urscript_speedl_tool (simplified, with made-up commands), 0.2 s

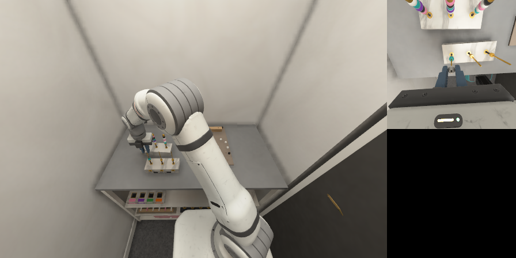R -267 583 439, 0 100 1, 100 0 3, 17. Base. Camera 1617, 0 69 72, 100 0 0

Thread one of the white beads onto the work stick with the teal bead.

speedl(in_tool([0.000, 0.000, 0.067, 0.00, 0.00, 0.00]), a=5)
rq_move(219)
set_base([0.000, 0.000, 0.00])
